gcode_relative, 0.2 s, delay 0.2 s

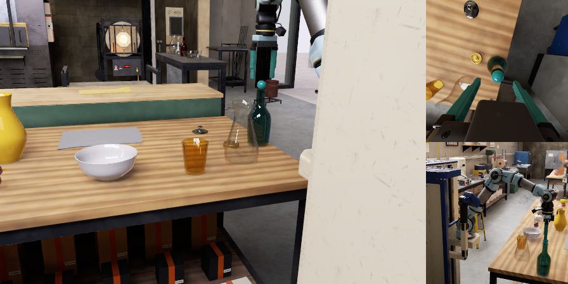R 89 -688 260, 0 0 -100, -99 -12 0, 72. Camera 694 477 415, -32 -90 -30, -94 33 2

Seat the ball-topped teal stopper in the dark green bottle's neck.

G91 G1 X2.4 Y19.1 Z15.0 A0.0 B0.0 C0.0 S79.8
